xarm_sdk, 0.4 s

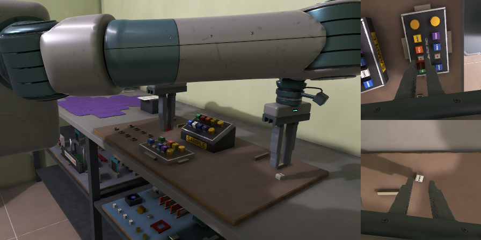R 642 -323 67, 0 1 -100, -99 15 0, 35. L 506 30 98, 0 0 -100, -100 0 0, 18. Base. Camera -46 -742 397, 59 75 -28, 79 -61 3
right.set_servo_cartesian([642.1, -323.1, 67.4, 179.8, 0.3, -98.9])
right.set_gripper_position(229)
left.set_servo_cartesian([505.6, 30.1, 97.8, -179.9, 0.1, -89.9])
left.set_gripper_position(117)
base.move(0.0, 0.0, 0.0)

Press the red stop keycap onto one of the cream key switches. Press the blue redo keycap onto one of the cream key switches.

right.set_servo_cartesian([644.8, -328.4, 66.1, 180.2, 0.1, -102.3])
left.set_servo_cartesian([505.4, 29.9, 96.9, -179.9, 0.0, -89.9])
left.set_gripper_position(59)
base.move(0.0, 0.1, 0.0)
